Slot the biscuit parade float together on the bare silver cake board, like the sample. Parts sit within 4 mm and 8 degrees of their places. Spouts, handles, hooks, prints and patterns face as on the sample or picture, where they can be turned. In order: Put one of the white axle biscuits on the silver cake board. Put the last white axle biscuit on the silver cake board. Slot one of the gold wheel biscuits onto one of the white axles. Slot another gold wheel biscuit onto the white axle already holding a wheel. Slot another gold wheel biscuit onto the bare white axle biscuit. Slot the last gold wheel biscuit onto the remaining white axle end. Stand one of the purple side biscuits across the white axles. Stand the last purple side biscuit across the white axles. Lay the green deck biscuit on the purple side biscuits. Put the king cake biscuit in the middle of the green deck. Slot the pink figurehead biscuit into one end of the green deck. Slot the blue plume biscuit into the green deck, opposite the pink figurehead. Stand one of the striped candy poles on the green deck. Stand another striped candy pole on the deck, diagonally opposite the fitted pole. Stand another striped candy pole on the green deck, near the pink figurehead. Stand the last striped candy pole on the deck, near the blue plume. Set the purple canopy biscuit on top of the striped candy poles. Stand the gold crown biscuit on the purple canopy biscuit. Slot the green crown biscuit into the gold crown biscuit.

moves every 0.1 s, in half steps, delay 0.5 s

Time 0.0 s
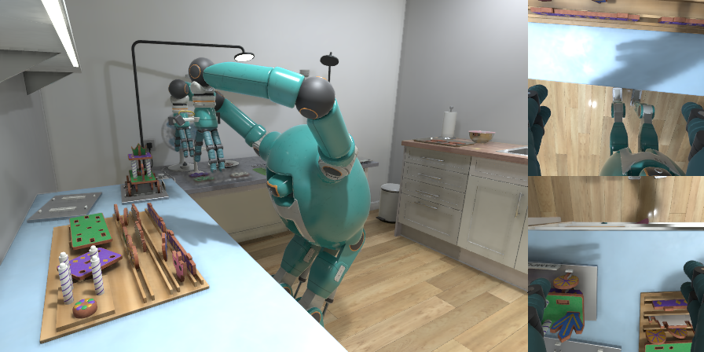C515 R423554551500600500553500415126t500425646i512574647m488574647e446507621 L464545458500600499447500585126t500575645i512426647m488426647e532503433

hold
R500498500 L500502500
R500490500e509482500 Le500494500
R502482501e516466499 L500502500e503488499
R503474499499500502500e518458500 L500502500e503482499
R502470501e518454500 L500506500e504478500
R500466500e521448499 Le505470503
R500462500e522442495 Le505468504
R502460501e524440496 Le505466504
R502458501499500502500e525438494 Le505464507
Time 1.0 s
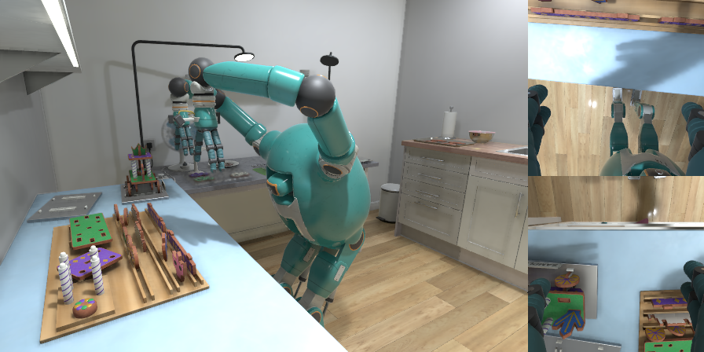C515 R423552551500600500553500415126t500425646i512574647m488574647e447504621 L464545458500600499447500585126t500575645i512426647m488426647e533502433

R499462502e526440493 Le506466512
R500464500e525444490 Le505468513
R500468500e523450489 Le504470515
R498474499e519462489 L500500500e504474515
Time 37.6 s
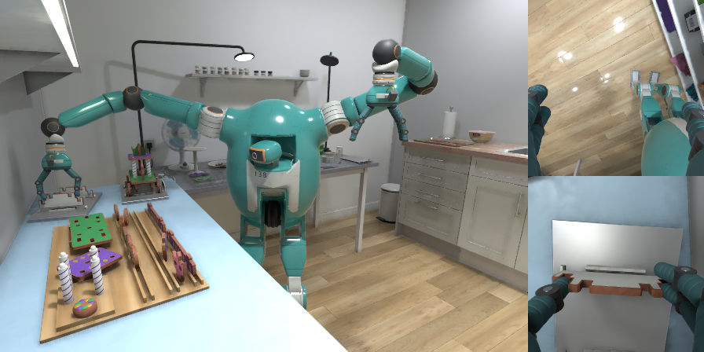C515 R321586513505598483408498462084t500447646i512545647m488551646e376504562 L588530479500600500400500503126t500575645i512426647m488426647e641489529

R500512500
R500508500
hold
hold
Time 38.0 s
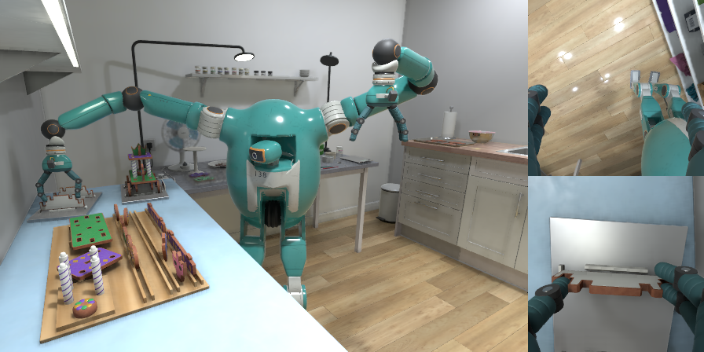C515 R321588513505599484408499462084t500447646i512545647m488551646e375504561 L588530479500600500400500503126t500575645i512426647m488426647e641489529

Rt500502500m500498500
Rt500499500m500499500
Rt500498500i500502500m500501500
Rt500497500i500503500m500503500
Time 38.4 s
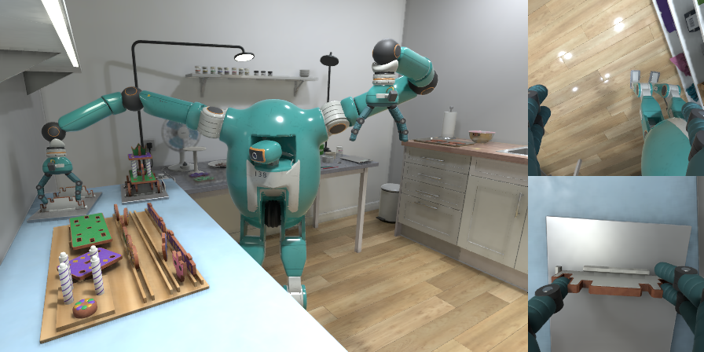C515 R321590513505599484408498462084t500447645i512545647m488551646e375505561 L588530479500600500400500503126t500575645i512426647m488426647e641489529

Rt500496500i500505500m500504500
Rt500493500i500511500m500508500
Rt500495500i500511500m500506500
Rt500498500
Rm500501500
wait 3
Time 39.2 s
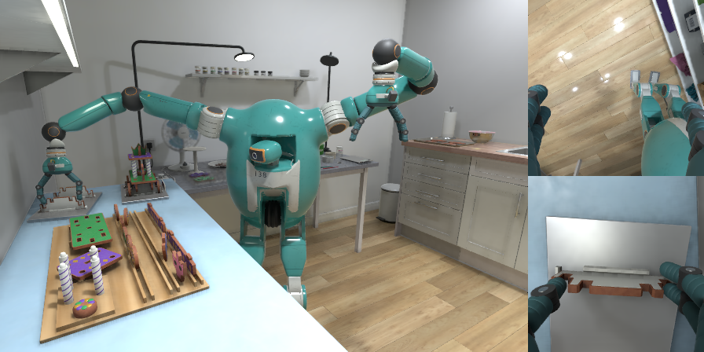C515 R321590513505599484408498462097t500440646i512553647m488557646e375505561 L588530479500600500400500503126t500575645i512426647m488426647e641489529

R500494500
R500484500
R500476500
R500474500
R500482500
R500492500
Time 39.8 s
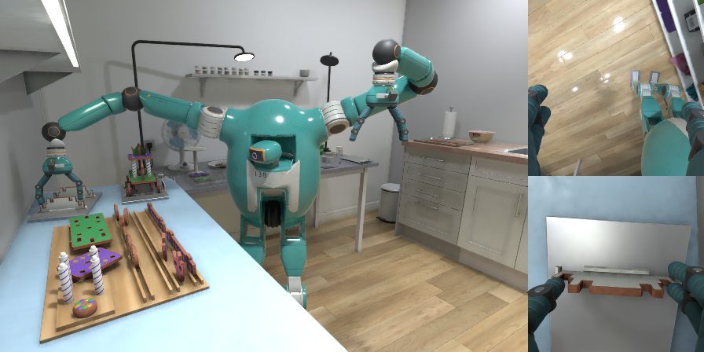C515 R321590513505599484408498462102t500440646i512558647m488559646e375505561 L588530479500600500400500503126t500575645i512426647m488426647e641489529

hold
hold
R508488497501494501500t500505500i500497500m500495500
R521478492503488503500t500513500i500489500m500487500
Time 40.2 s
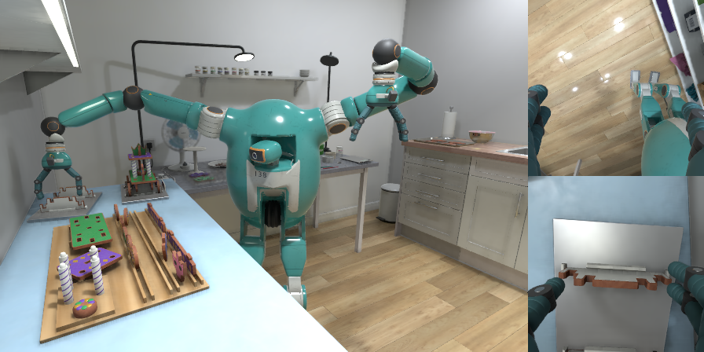C515 R321585513505598483408498462102t500440646i512558647m488559646e376504562 L588530479500600500400500503126t500575645i512426647m488426647e641489529

R535482486503478503500i500489500
R546490482504470504500i500489500m500494500
R551492479505466507500t500504500i500496500m500495500
R553494478505464507500t500501500i500501500m500499500
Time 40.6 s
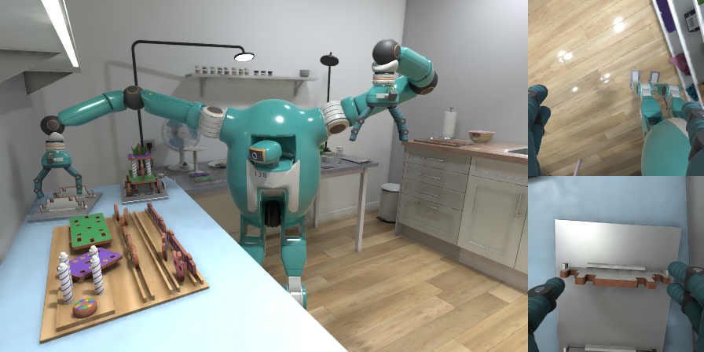C515 R321585513505599484408498461102t500440646i512558647m488559646e376503563 L588530479500600500400500503126t500575645i512426647m488426647e641489529

R553496478506464505500t500496500i500498500m500495500
R556496478507464507500t500498500m500498500e502502510
R554494479506464505500t500499500i500499500
R554494479506464505500t500506500i500497500m500496500
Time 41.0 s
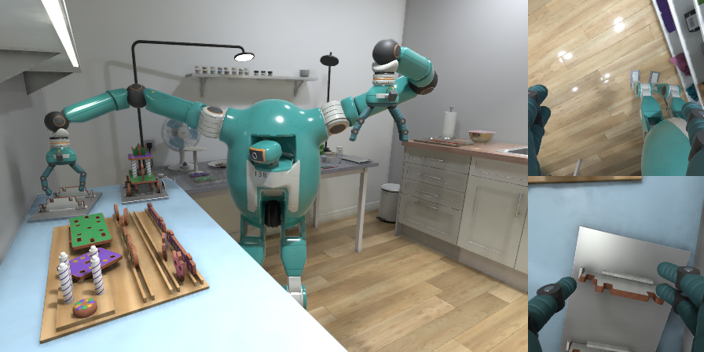C515 R329581510504599488417497445078t500452646i512547647m488548646e377502567 L588530479500600500400500503126t500575645i512426647m488426647e641489529

R554496479506464505500t500502500i500499500m500499500
R556496478506464505500t500505500i500496500m500497500
R554496479506464505500t500501500i500500499m500501500
R554496479505464507500i500500499
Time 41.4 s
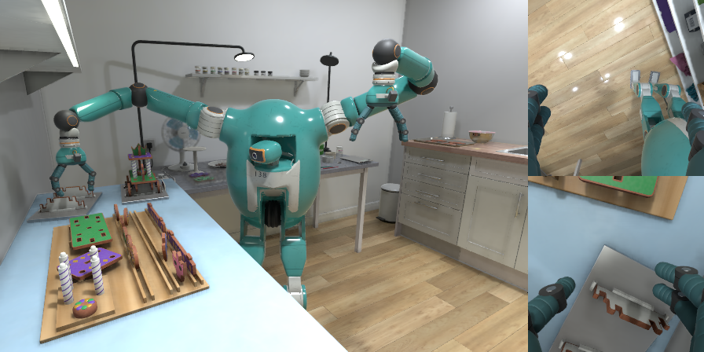C515 R341580505502600493435496424077t500450646i512545647m488545646e378501570 L588531479500600500400500503126t500575645i512426647m488426647e641489529

R554494479505464507500i500501500m500502500
R556494478507464507500
R554496476506464505500
R556496478506464505500
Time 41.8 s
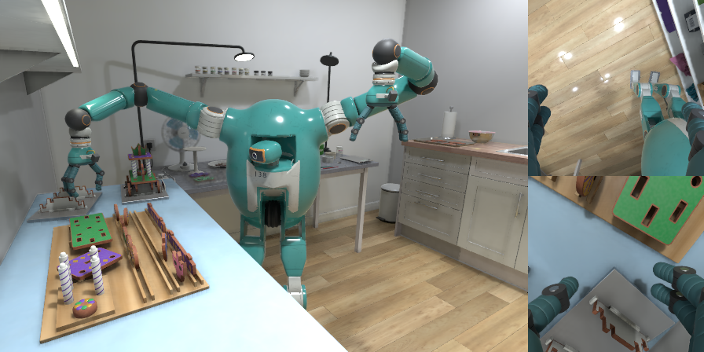C515 R353579501498600497459497409071t500454646i512543647m488543646e378500570 L588530479500600500400500503126t500575645i512426647m488426647e641489529

R554496479505464507500
R554496479503464508500
R556498480502464507500
R556498480499464507500
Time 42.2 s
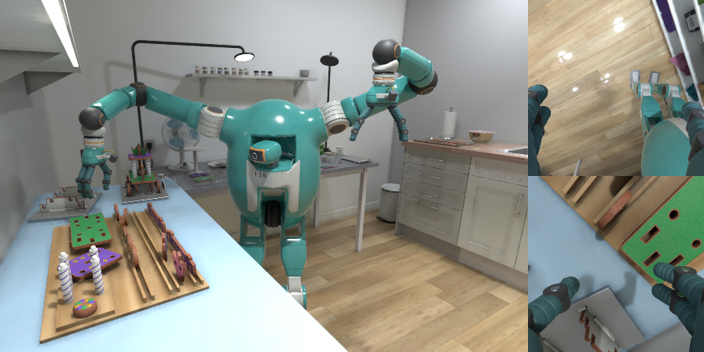C515 R365578496493600501486500401072t500455646i512544647m488544646e378500568 L588530479500600500400500503126t500575645i512426647m488426647e641489529

R554498479499464507500
R553500481499466507500
R549512482499470507500
R538522486497476506500
